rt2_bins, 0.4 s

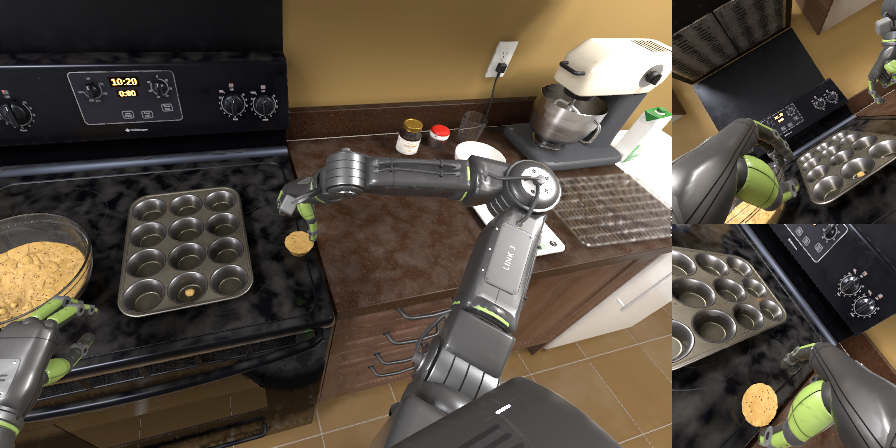R 420 -401 1011, -1 -1 -100, 94 -33 0, 82, tips 15 -2 124, 24 95 126, 6 95 125, -10 40 66, -22 39 60. L 531 -13 1062, 32 -65 -69, -42 55 -72, 22, tips 15 -28 124, 23 -66 125, 6 -65 125, -10 -40 66, -21 -39 60. Camera 141 35 1570, 27 -62 -73, -86 -49 10

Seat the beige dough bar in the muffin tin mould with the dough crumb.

0 128 128 116 128 128 128 37 128 128 128 128 128 128 128 128 128 128 128 128 128 128 128 135 132 113 114 105 102 196 128 128 128 128 128 128 128 128 128 128 128 128 128 128 128
